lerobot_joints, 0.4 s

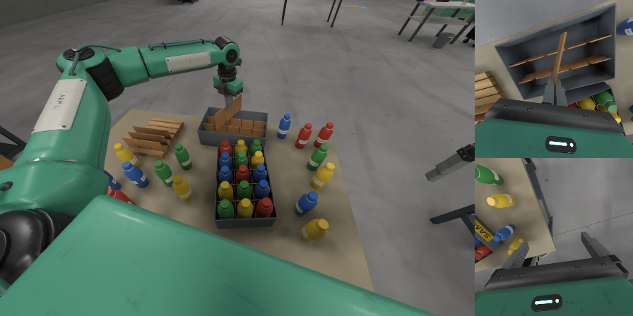R joints 137 75 -118 122 -71 99 -134, 432 -384 297, 0 0 -100, 0 -100 0, 110. L joints 99 38 -98 82 95 -86 25, 692 245 191, 5 1 -100, -32 -95 -2, 2. Torso joints 584. Base. Head 18 51. Camera 127 23 589, 59 19 -78, 31 -95 0
{"right_j1.pos": 136.7, "right_j2.pos": 74.9, "right_j3.pos": -118.2, "right_j4.pos": 122.2, "right_j5.pos": -71.3, "right_j6.pos": 98.5, "right_j7.pos": -134.2, "right_grip.pos": 100, "left_j1.pos": 98.8, "left_j2.pos": 38.2, "left_j3.pos": -98.5, "left_j4.pos": 81.7, "left_j5.pos": 94.9, "left_j6.pos": -86.2, "left_j7.pos": 24.5, "left_grip.pos": 2, "t1.pos": 584.0, "forward.pos": 0.0, "left.pos": 0.0, "turn_left.pos": 0.0, "pan.pos": 18.1, "tilt.pos": 51.4}

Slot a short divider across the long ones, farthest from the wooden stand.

{"right_j1.pos": 136.7, "right_j2.pos": 75.0, "right_j3.pos": -118.1, "right_j4.pos": 122.3, "right_j5.pos": -71.3, "right_j6.pos": 98.5, "right_j7.pos": -134.2, "right_grip.pos": 100, "left_j1.pos": 98.1, "left_j2.pos": 27.2, "left_j3.pos": -98.3, "left_j4.pos": 74.7, "left_j5.pos": 95.0, "left_j6.pos": -84.9, "left_j7.pos": 45.7, "left_grip.pos": 0, "t1.pos": 584.1, "forward.pos": 0.0, "left.pos": 0.0, "turn_left.pos": 0.0, "pan.pos": 17.9, "tilt.pos": 51.4}
